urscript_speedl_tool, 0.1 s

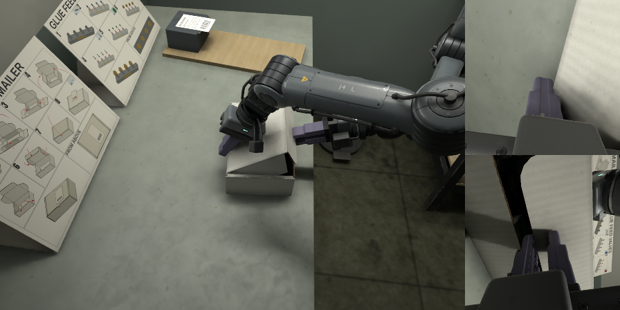R 157 683 609, -95 30 4, -30 -95 1, 16. L -24 716 596, -46 89 1, 89 46 -4, 0. Base. Camera 791, 0 78 63, 100 0 0

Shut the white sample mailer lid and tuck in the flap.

speedl(in_tool([-0.004, -0.006, 0.044, 0.00, 0.00, 0.00]), a=5) # right
rq_move(217) # right
speedl(in_tool([0.000, 0.000, 0.000, 0.00, 0.00, 0.00]), a=5) # left
rq_move(255) # left
set_base([0.000, 0.000, 0.00])
